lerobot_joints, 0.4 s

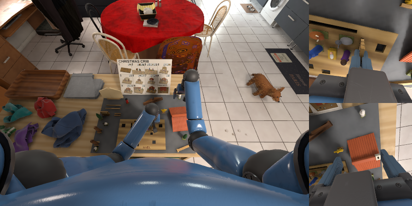R joints -4 18 97 0 -109 4, 553 -187 210, 10 0 -99, 0 -100 0, 94. L joints -32 4 92 0 -97 32, 405 14 82, 0 0 -100, 1 -100 0, 7. Torso joints 801. Base. Head 0 60. Camera 97 0 910, 50 0 -87, 0 -100 0
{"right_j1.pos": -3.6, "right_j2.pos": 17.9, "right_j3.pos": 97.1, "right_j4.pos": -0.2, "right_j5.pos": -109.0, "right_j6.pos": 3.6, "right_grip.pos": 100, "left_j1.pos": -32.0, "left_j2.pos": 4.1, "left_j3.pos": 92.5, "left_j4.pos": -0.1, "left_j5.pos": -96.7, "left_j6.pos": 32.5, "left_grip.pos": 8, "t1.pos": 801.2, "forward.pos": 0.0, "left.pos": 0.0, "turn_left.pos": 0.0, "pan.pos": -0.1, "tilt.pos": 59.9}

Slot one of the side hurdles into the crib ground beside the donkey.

{"right_j1.pos": -3.7, "right_j2.pos": 17.9, "right_j3.pos": 97.1, "right_j4.pos": -0.2, "right_j5.pos": -109.0, "right_j6.pos": 3.6, "right_grip.pos": 100, "left_j1.pos": -31.9, "left_j2.pos": 3.7, "left_j3.pos": 92.6, "left_j4.pos": 0.2, "left_j5.pos": -96.1, "left_j6.pos": 32.0, "left_grip.pos": 0, "t1.pos": 801.2, "forward.pos": 0.1, "left.pos": 0.0, "turn_left.pos": 0.0, "pan.pos": -0.1, "tilt.pos": 59.9}
